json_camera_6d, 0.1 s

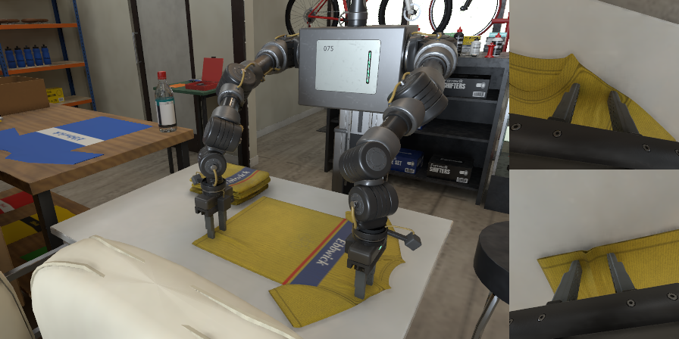R -107 172 1051, 3 93 37, 58 -32 75, 40. L 241 256 814, 3 93 37, -58 31 -75, 43. Base. Camera 560, -3 -93 -37
{"right": {"position": [-0.107, 0.172, 1.051], "rotation": [-0.817, -0.192, 0.544, 0.576, -0.318, 0.753], "gripper": 0.040}, "left": {"position": [0.241, 0.256, 0.814], "rotation": [0.814, 0.192, -0.547, -0.580, 0.314, -0.752], "gripper": 0.043}, "base": [0.000, 0.000, 0.000]}

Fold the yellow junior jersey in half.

{"right": {"position": [-0.107, 0.174, 1.052], "rotation": [-0.817, -0.192, 0.544, 0.576, -0.323, 0.751], "gripper": 0.035}, "left": {"position": [0.241, 0.258, 0.813], "rotation": [0.814, 0.192, -0.548, -0.580, 0.314, -0.752], "gripper": 0.036}, "base": [0.000, 0.000, 0.000]}
